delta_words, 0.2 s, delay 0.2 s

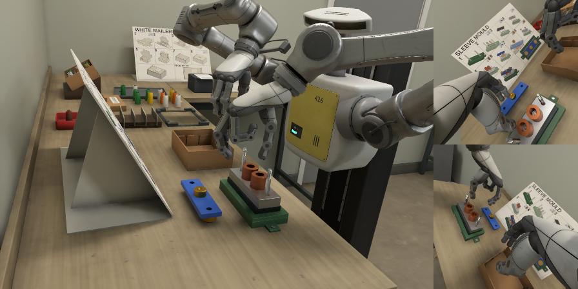R 54 235 877, 0 100 0, -63 0 -78, 42, tips 14 21 134, 26 80 135, 7 80 135, -11 43 71. L 77 257 671, 1 100 0, 100 -1 0, 50, tips 13 -17 134, 26 -84 135, 7 -84 136, -11 -44 70. Base. Camera 388, 3 35 94, 100 -8 0

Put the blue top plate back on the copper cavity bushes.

R right 0 close 1t500499500r500500500 L left 63 down 2 near 2 ccw 16 open 4t500502500i500498500m500498500r500501501 B500500500
